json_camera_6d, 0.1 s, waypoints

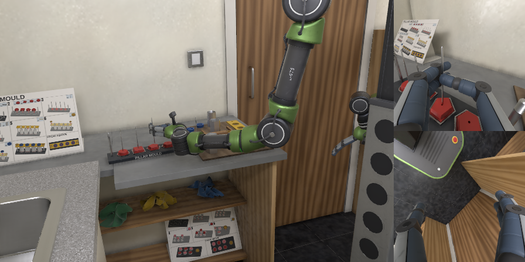R 628 110 1266, -20 86 48, -89 -37 28, 126, tips 0 -75 146, 12 74 147, -12 74 147. L -170 -21 1340, -74 -20 65, 68 -28 68, 0, tips 0 -22 124, 12 -24 149, -12 -23 148. Base. Camera 1384, -6 -94 -33
{"right": {"position": [0.628, 0.110, 1.266], "rotation": [-0.412, 0.367, -0.834, -0.888, -0.366, 0.277], "gripper": 0.126, "thumb": [0.000, -0.075, 0.146], "index": [0.012, 0.074, 0.147], "middle": [-0.012, 0.074, 0.147]}, "left": {"position": [-0.170, -0.021, 1.340], "rotation": [-0.050, -0.938, -0.343, 0.676, -0.284, 0.680], "gripper": 0.000, "thumb": [0.000, -0.022, 0.124], "index": [0.012, -0.024, 0.149], "middle": [-0.012, -0.023, 0.148]}, "base": [0.000, 0.000, 0.000]}

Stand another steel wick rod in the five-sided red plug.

{"right": {"position": [0.629, 0.110, 1.267], "rotation": [-0.416, 0.368, -0.832, -0.886, -0.371, 0.279], "gripper": 0.126, "thumb": [0.000, -0.075, 0.146], "index": [0.012, 0.074, 0.147], "middle": [-0.012, 0.074, 0.147]}, "left": {"position": [-0.173, -0.016, 1.343], "rotation": [-0.064, -0.939, -0.337, 0.677, -0.289, 0.677], "gripper": 0.000, "thumb": [0.000, -0.024, 0.122], "index": [0.012, -0.019, 0.147], "middle": [-0.012, -0.018, 0.147]}, "base": [0.000, 0.001, 0.000]}
